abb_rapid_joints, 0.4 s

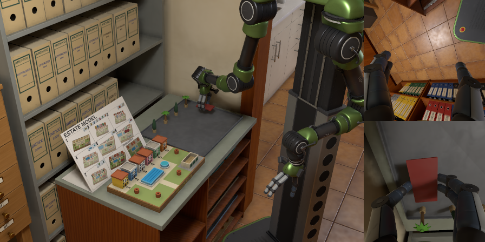R joints 87 6 73 -39 -64 -105, 39 -666 842, 0 0 -100, 86 51 0, 47, tips 0 -32 145, 12 32 147, -12 32 146. L joints -3 -41 125 0 -99 3, 235 214 923, 43 0 -90, -90 1 -43, 126, tips 0 75 145, 12 -74 147, -12 -74 147. Torso joints 792. Base. Camera 1261 1211 2095, -42 -74 -52, -87 49 0
T_ROB_R: MoveAbsJ [87.2,6.3,73.4,-39.2,-64.2,-105.4], vmax, fine, tool0;
T_ROB_R: g_MoveTo 47.1;
T_ROB_R: Set_thumb [0.0,-32.1,144.8];
T_ROB_R: Set_index [11.5,32.0,146.5];
T_ROB_R: Set_middle [-11.5,32.2,146.3];
T_ROB_L: MoveAbsJ [-2.8,-40.6,125.2,0.4,-98.9,2.6], vmax, fine, tool0;
T_ROB_L: g_MoveTo 126.1;
T_ROB_L: Set_thumb [0.0,75.2,145.4];
T_ROB_L: Set_index [11.5,-74.1,146.5];
T_ROB_L: Set_middle [-11.5,-74.1,146.5];
Set_torso [792.0];
Set_base [0.0,0.0,0.0];

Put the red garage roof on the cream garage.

T_ROB_R: MoveAbsJ [71.0,-9.1,108.0,-32.8,-75.8,-123.0], vmax, fine, tool0;
T_ROB_R: g_MoveTo 32.2;
T_ROB_R: Set_thumb [0.0,-20.7,142.5];
T_ROB_R: Set_index [11.5,23.0,144.9];
T_ROB_R: Set_middle [-11.5,22.8,144.6];
T_ROB_L: MoveAbsJ [-2.9,-40.6,125.2,0.4,-98.9,2.7], vmax, fine, tool0;
Set_base [0.1,0.1,0.0];
